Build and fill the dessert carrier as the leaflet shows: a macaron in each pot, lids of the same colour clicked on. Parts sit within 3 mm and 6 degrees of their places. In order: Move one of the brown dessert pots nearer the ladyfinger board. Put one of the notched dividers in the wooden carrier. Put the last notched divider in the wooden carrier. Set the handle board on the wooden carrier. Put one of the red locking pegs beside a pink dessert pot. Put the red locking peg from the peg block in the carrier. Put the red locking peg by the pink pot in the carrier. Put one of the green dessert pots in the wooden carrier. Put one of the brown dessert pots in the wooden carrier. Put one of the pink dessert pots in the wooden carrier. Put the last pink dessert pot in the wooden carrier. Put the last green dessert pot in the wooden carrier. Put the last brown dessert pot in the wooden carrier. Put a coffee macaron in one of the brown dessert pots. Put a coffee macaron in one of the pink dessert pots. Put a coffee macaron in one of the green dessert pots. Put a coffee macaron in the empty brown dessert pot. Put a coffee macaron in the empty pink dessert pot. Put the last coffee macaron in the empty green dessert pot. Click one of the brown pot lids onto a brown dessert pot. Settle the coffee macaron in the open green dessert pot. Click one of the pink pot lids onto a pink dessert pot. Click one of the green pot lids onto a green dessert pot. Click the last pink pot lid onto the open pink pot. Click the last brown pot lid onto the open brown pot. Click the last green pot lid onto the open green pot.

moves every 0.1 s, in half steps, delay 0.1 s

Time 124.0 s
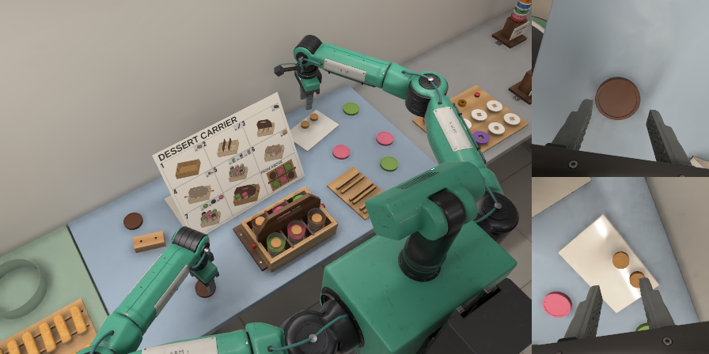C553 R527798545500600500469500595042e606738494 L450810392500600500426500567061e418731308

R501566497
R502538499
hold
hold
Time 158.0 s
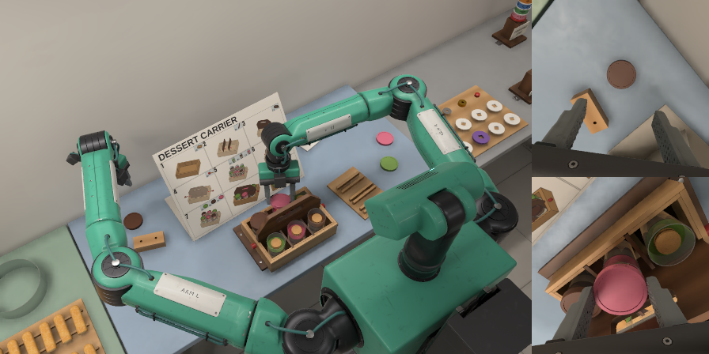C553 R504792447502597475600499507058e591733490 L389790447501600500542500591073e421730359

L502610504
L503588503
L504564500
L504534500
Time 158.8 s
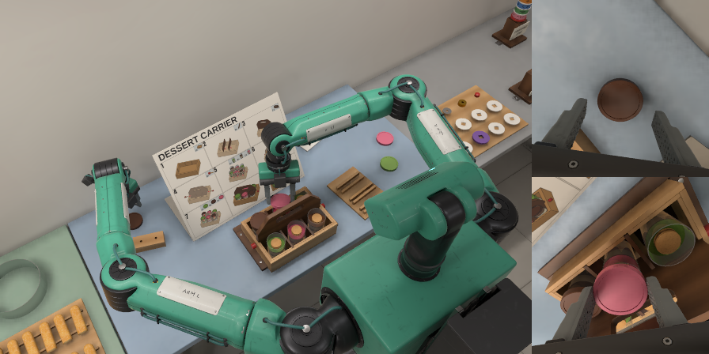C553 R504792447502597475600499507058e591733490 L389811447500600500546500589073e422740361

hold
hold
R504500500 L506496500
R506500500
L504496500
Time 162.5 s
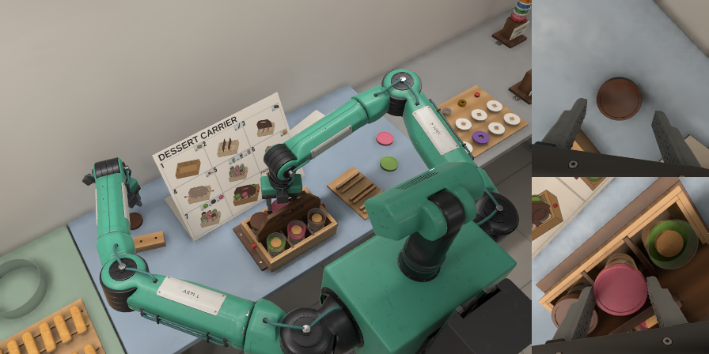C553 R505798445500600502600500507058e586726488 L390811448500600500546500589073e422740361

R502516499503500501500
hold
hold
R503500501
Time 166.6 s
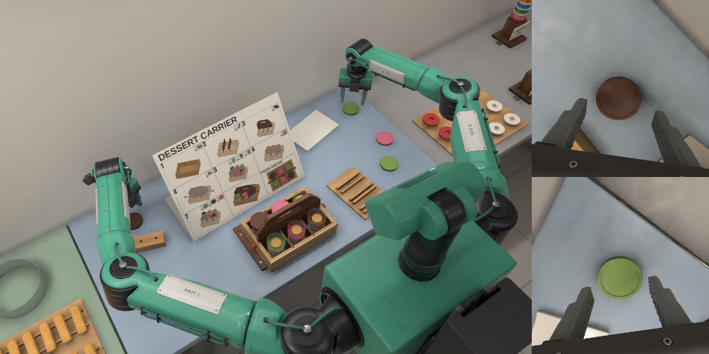C553 R570809566500600500598500479062e630740495 L390811448500600500546500589073e422739361

hold
hold
R498496496
hold
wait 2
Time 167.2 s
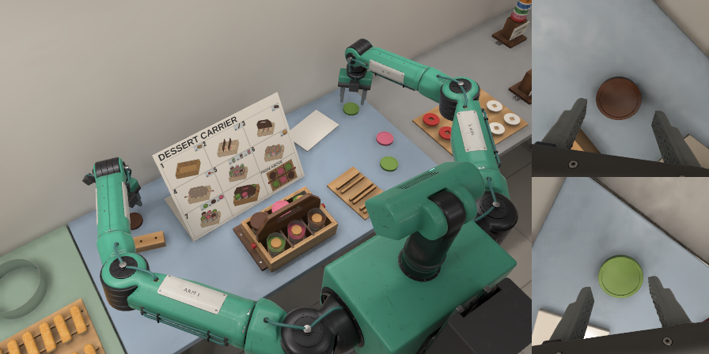C553 R570809566500600500598500479062e630740495 L390811448500600500546500589073e422739361

R501518497500500500511
R500538496
R501542497
R501532497
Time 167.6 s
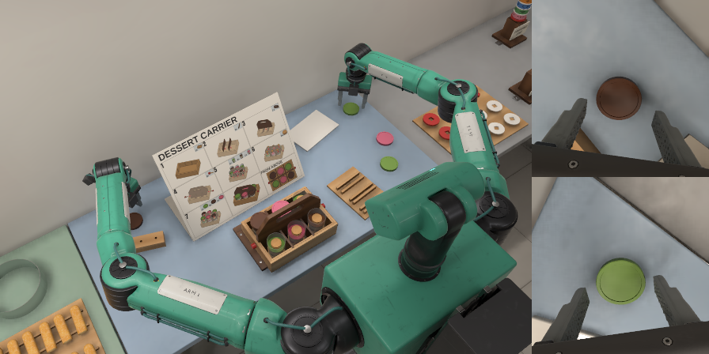C553 R570816566500600500598500479073e629743495 L390811448500600500546500589073e422739361

R501518497
hold
hold
hold
R501498497500500500475
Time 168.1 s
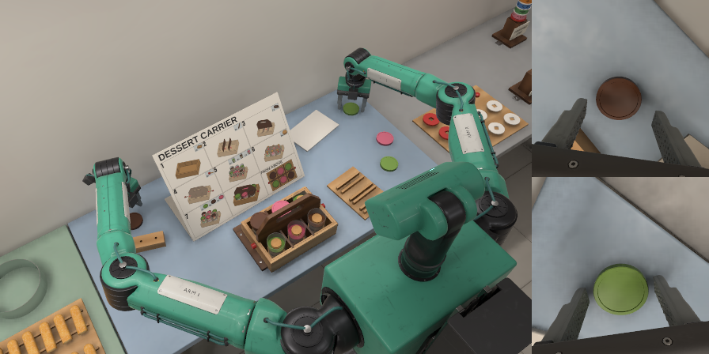C553 R570818566500600500598500479073e629745495 L390811448500600500546500589073e422739361

hold
hold
hold
R500486496
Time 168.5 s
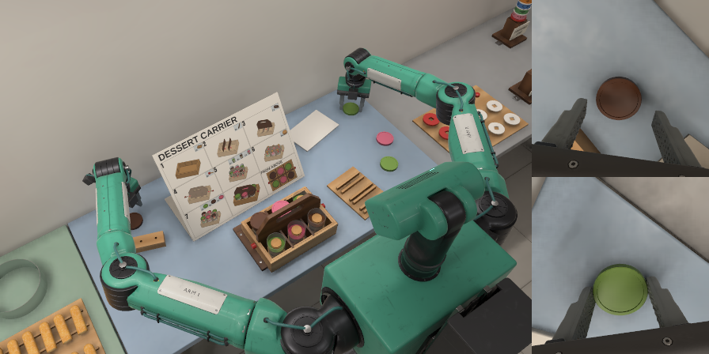C553 R570818566500600500598500479058e629745495 L390811448500600500546500589073e422739361

R499468492
R490454476e508470499
R478448451498498501500e513466501
R467452425496496502500e521472498
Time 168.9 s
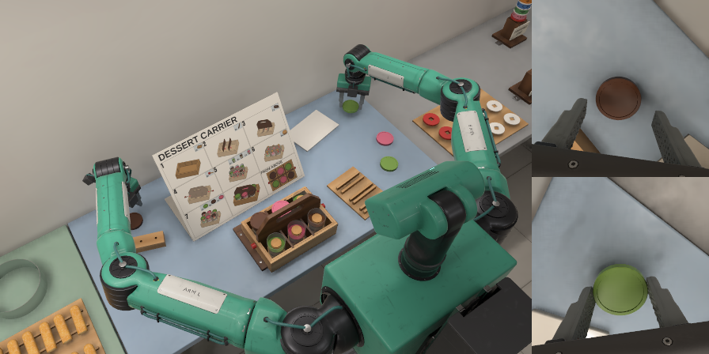C553 R566809559500600500598500480058e633739495 L390811448500600500546500589073e422739361

R458460403494494500500e519484499
R451466391492492501500e514486497
R449476387492492501500
R448480385490490502500
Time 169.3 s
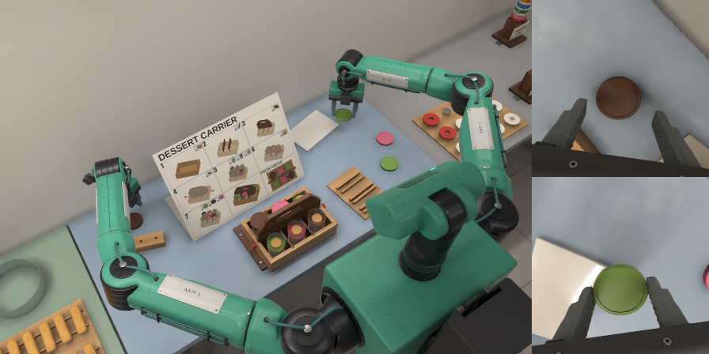C553 R556803535499600495599500485058e638735494 L390811448500600500546500589073e422740361

R447474386490490502500
R448478383490490502500
R447480381490490502500
R448480383490490502500
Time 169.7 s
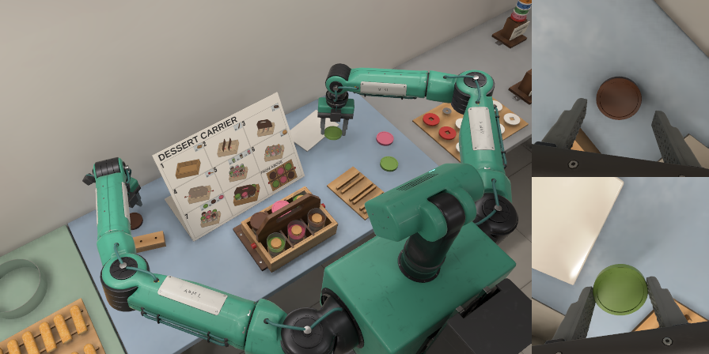C553 R544798511499599489600501493058e636733494 L390811448500600500546500589073e422740361

R448478383489490500500
R448478385489490500500e452488505
R448478385492490501500
R448478385492490501500
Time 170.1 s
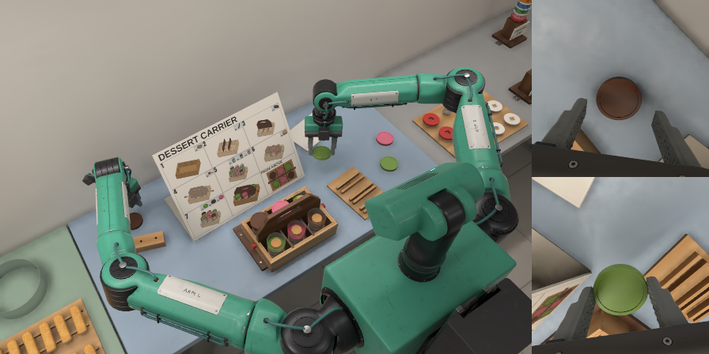C553 R534795489500599483600500499058e628731495 L390811448500600500546500589073e422739361

R448480385492490501500
R451482391492492501500
R454486398494494500500
R463492416496496500500
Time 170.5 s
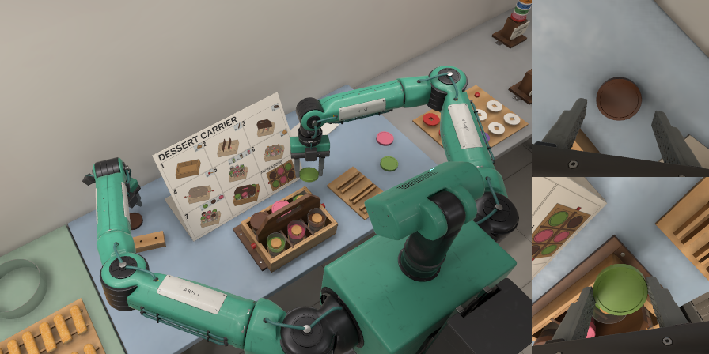C553 R523791466501598478600500505058e614730495 L390811448500600500546500589073e422739361

R475500439
R487504464498498501500
R497502486
hold
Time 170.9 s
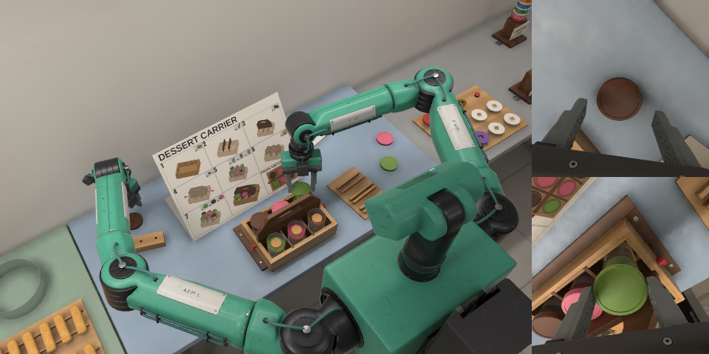C553 R519792457501597477600500507058e608730494 L390811448500600500546500589073e422739361

hold
hold
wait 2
R504498500
hold
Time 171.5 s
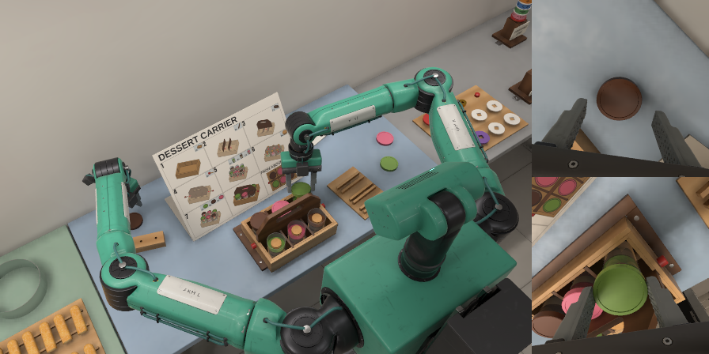C553 R520792457501597477600500507058e609730494 L390811448500600500546500589073e422739361

hold
hold
R503510497
R504520494
R504524494499500498500
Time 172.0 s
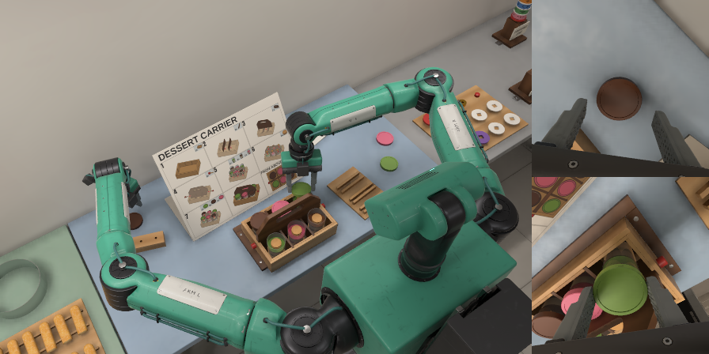C553 R520793457501597477600500507058e609731494 L390811448500600500546500589073e422739361

R502518495
R501510493
R503504490
R503500490
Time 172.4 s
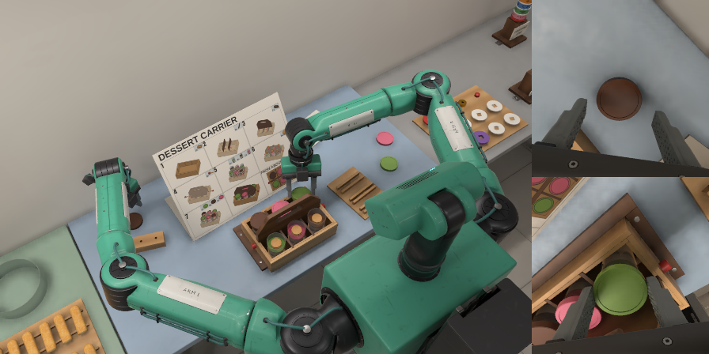C553 R520797456502597477600500507058e608733494 L390811448500600500546500589073e422739361

R503500492501500502500
R503502497512500502500
R504504498525500503500e482470494
R501504497533500502500
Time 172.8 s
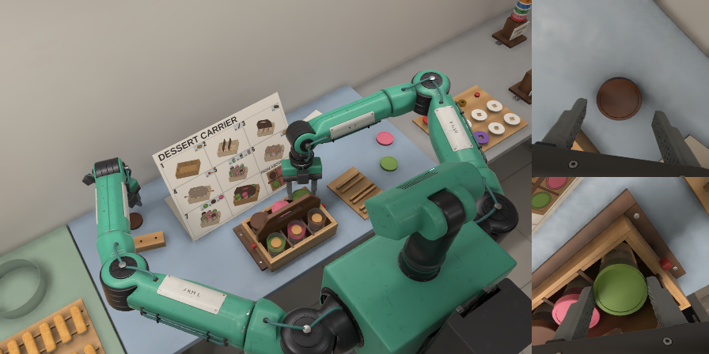C553 R520798455501598482600500507058e606730494 L390811448500600500546500589073e422739361

R501506497531500502500
R502510499520500502500
R503512501
R503516503
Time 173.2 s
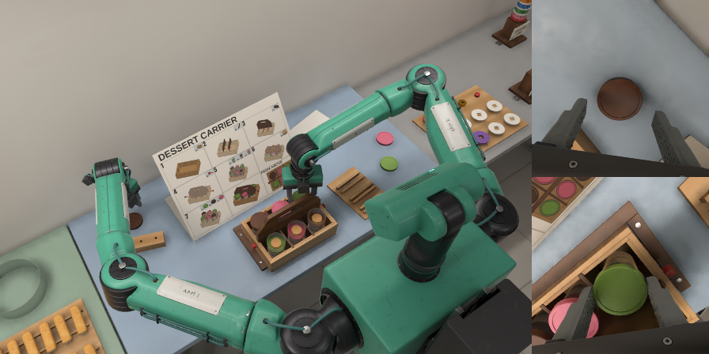C553 R520799454500600501600500507058e602726493 L390811447500600500546500589073e422739361

R503522503
hold
R503518503
R503504503
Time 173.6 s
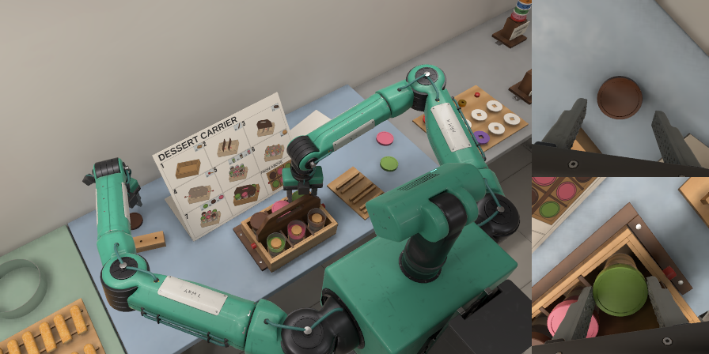C553 R520800455499600501600500506058e602726493 L390811447500600500546500589073e422740361

R503490501
R503476501
R504468498
R506478498
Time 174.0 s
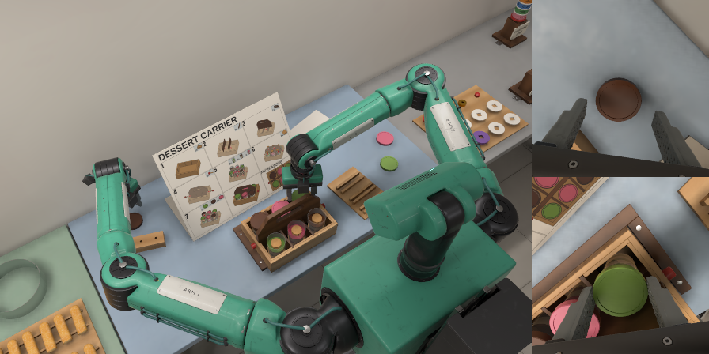C553 R520797455500600501600500507058e603725493 L390811448500600500546500589073e422740361

R504490498
hold
hold
hold
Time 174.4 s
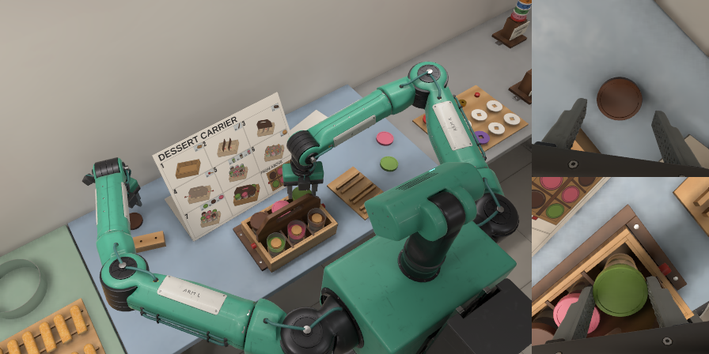C553 R520795455500600500600500507058e603724493 L390811448500600500546500589073e422740361

R504508498502500499500
R504518498504500498500
R503520501
R503516501503500501500
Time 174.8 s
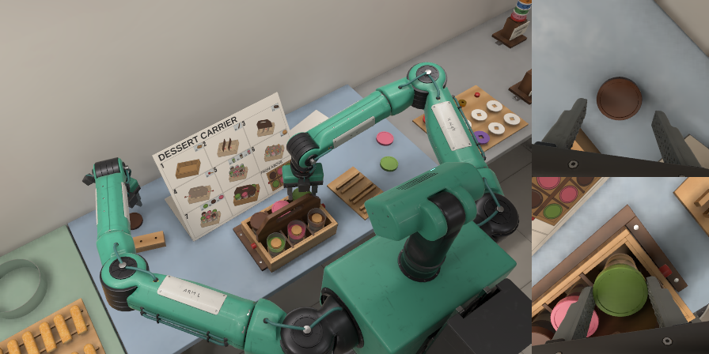C553 R520798455501600502600499507058e602725493 L390811448500600500546500589073e422740361

hold
R504502498
hold
hold
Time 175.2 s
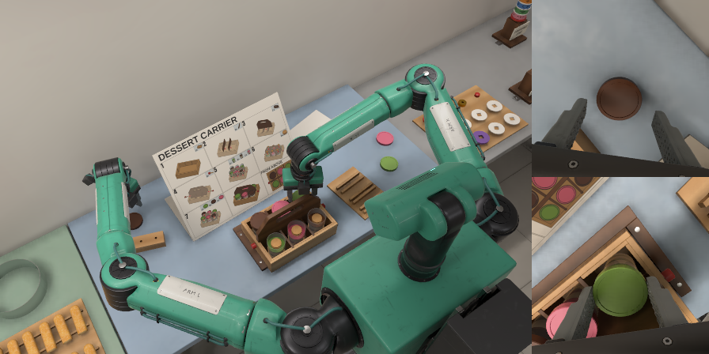C553 R520800455500600503600500507058e602726493 L390811448500600500546500589073e422740361

R502500499500500500510
R502500499500500500504
R502496499
R503478501
R505460502
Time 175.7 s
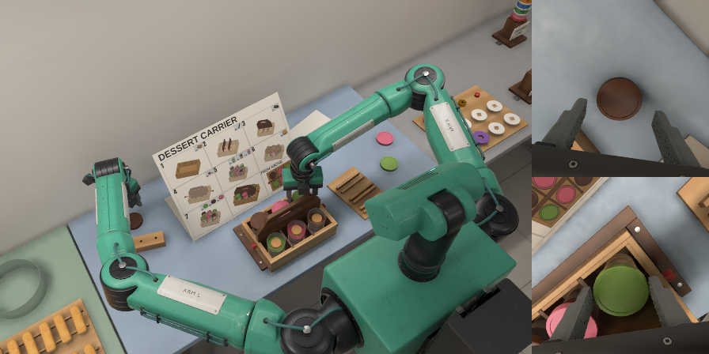C553 R520798455500600503600499507062e602725493 L390811448500600500546500589073e422740361

R515456511500498500500
R530462525500492500500
R551476546500478500500
R568490565500464500500
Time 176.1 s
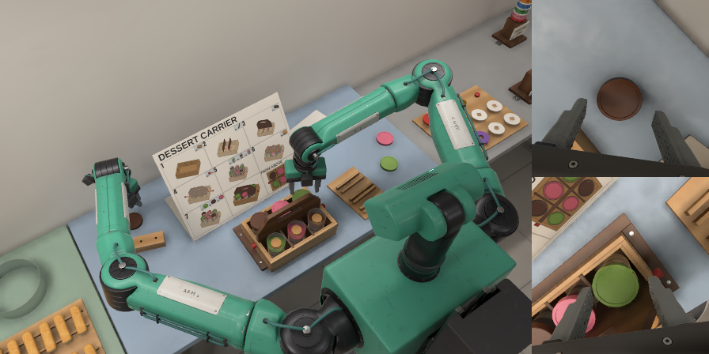C553 R526791461500600503599499514062e611722493 L390811447500600500546500589073e422740361

R579504576498452501500e600512507
R584514578498442501500e604512501
R581518575500436500500e598520497
R574516569499436498500e586522493
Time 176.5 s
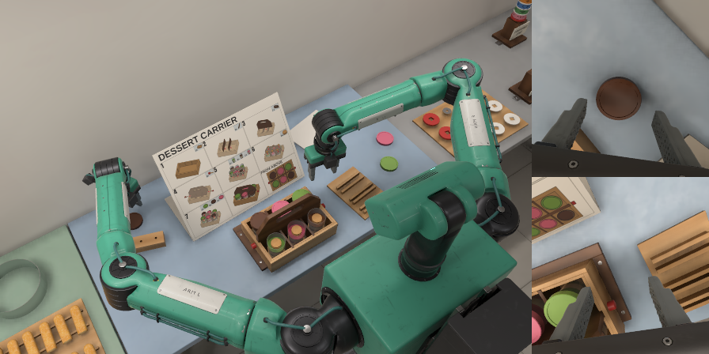C553 R543793477498600502585500553062e634725494 L390811448500600500546500589073e422739361

R570516564499436498500
R567516563500434500500
R566516561500434500500
R566514561499434498500
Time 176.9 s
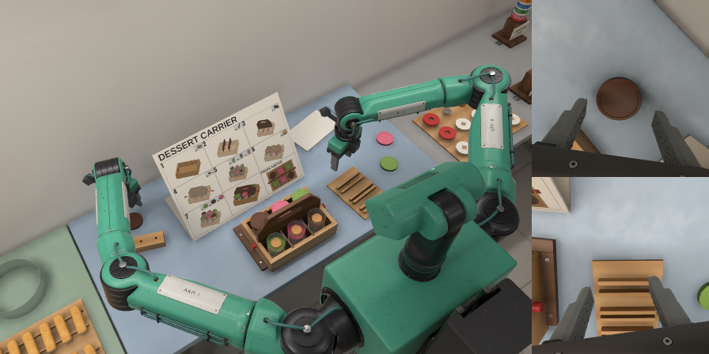C553 R557797491498600501551500586062e650729491 L390811448500600500546500589073e422739361

R566516561499434498500
R565516564500434500500e547510483
R567516563500436500500e543504483
R570514566500436500500
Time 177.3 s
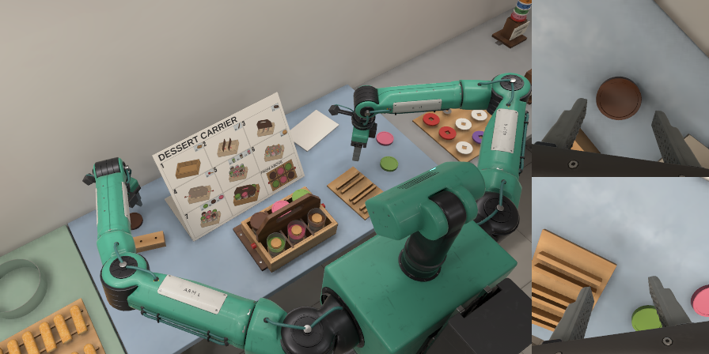C553 R571801505499600500504500600062e662732487 L390811448500600500546500589073e422739361

R576518570499436498500
R579520576499436498500
R577522572500444500500
R570522564502454499500
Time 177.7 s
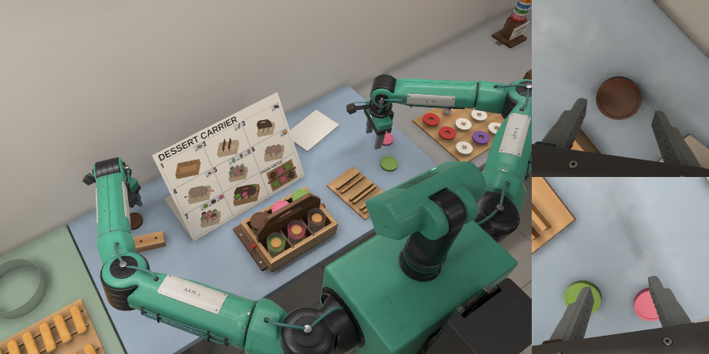C553 R586804519500600499464501593062e671735482 L390811448500600500546500589073e422739361

R552520548502470499500
R533518532502482499500
R517512515
hold
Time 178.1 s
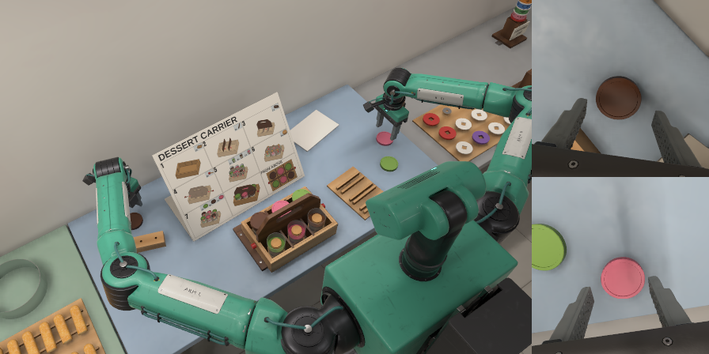C553 R596809529500600500446500584062e674737481 L390811448500600500546500589073e422739361

hold
hold
hold
hold
R497496497
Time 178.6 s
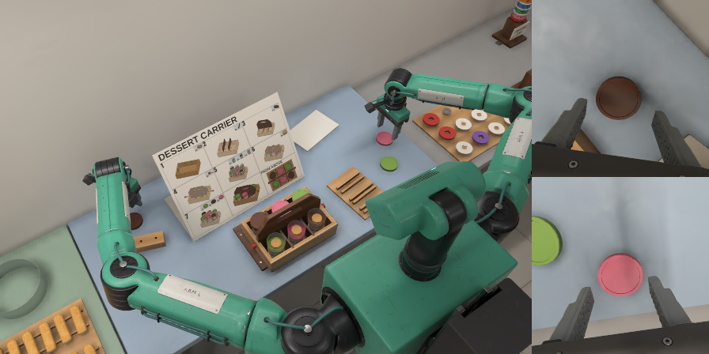C553 R596809529500600500446500584062e674737481 L390811448500600500546500589073e422739361

hold
hold
hold
R499518498500500500511
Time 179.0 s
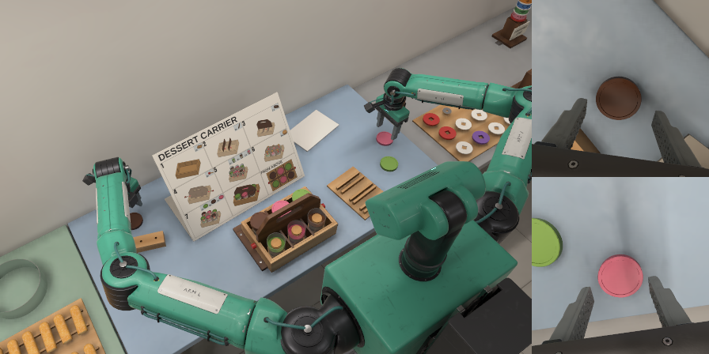C553 R595809529500600500446500584062e674737481 L390811448500600500546500589073e422739361

R499538498e486508508
R501542497e488506507
R501532497
R501518497
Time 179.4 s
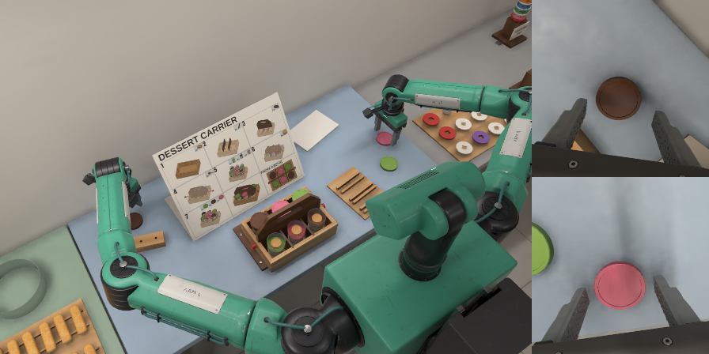C553 R595817529500600500446500584073e672738482 L390811448500600500546500589073e422739361

hold
hold
hold
R499498498500500500475
hold
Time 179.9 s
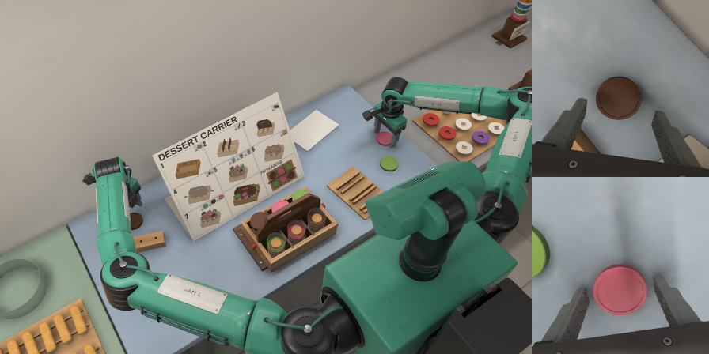C553 R595818529500600500446500584059e672738482 L390811448500600500546500589073e422739361

hold
hold
R500488496
R499468492
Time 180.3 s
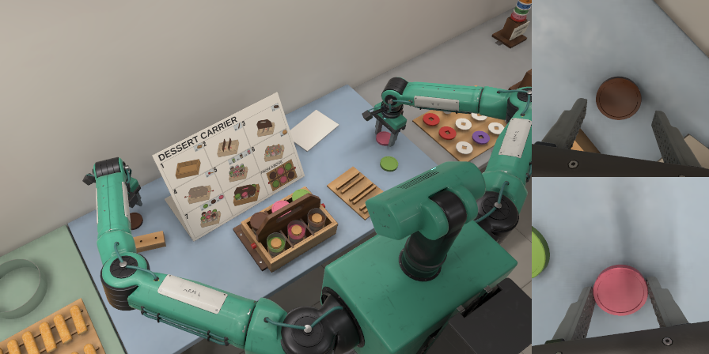C553 R595818529500600500446500584058e672738482 L390811448500600500546500589073e422739361

R488450477500496500500
R471440451502492499500
R456442425501486497500
R447450407503482497500
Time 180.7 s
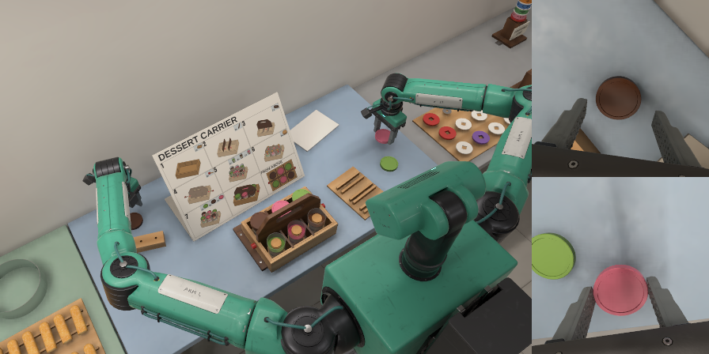C553 R588805517501600501440500580058e673735481 L390811448500600500546500589073e422739361

R440458397503478497500e469480515
R440462395502474495500e461478520
R439464393502472495500e452478524
R439466393505470496500
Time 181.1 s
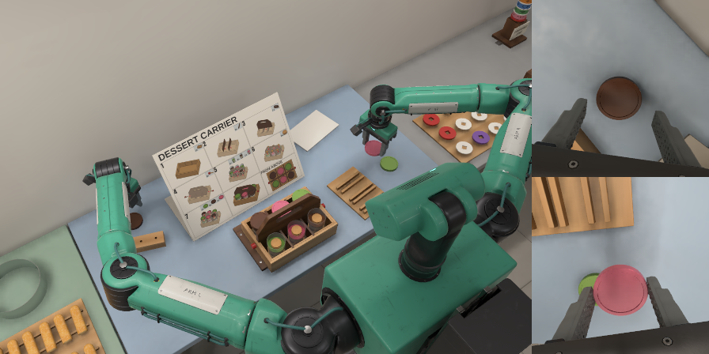C553 R575797494504600505425500567058e666731485 L390811448500600500546500589073e422739361

R439468393505468496500
R437466394505468496500
R440468395505468496500e407470527
R439466393506466498500
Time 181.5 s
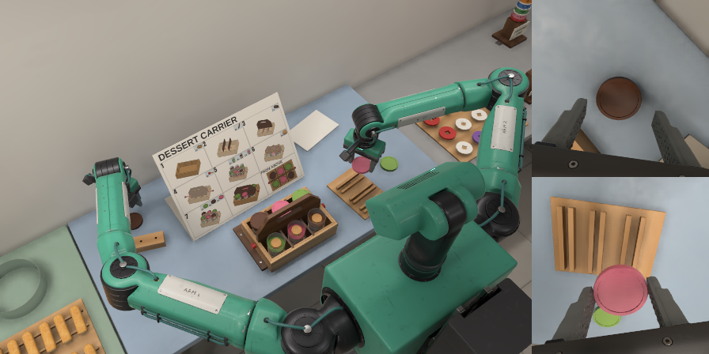C553 R563791475505599510413500549058e650725490 L390811448500600500546500589073e422739361

R439466393506466498500
R438466396506468498500
R437466394507468497500e370460506
R437468394506468500500e364458491
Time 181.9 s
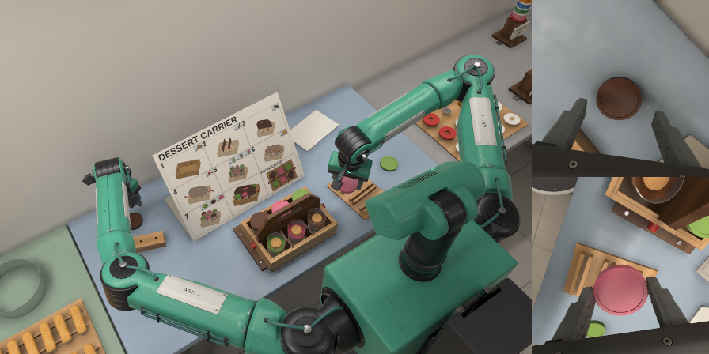C553 R548783449504598518403500523058e624718493 L390811448500600500546500589073e422739361

R437468394506470500500
R438466396504472500500
R438472402504476500500
R438482411504478500500
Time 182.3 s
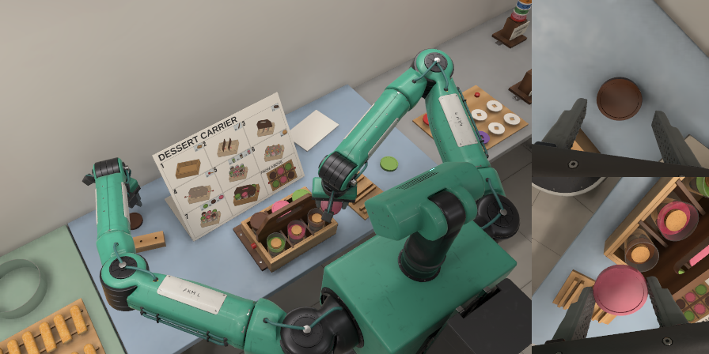C553 R534777427501597523400500504058e594709487 L390811448500600500546500589073e422739361

R438498434503484501500e403490460
R442518459503488501500
R447538487501490502500
R451554513501492502500
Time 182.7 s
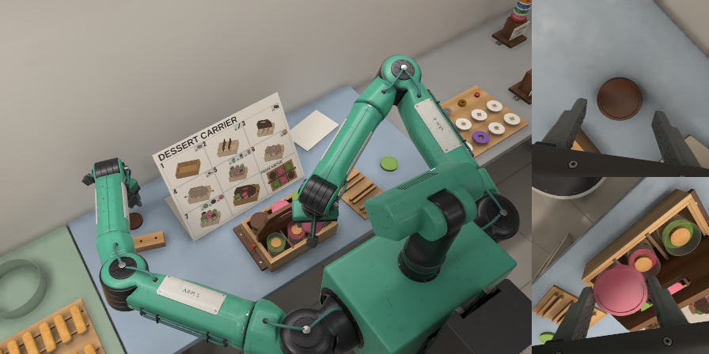C553 R521783421499597524400500495058e577710480 L390811447500600500546500589073e422739361

R459556527
R473548528501498502500
R487530521
R496512510
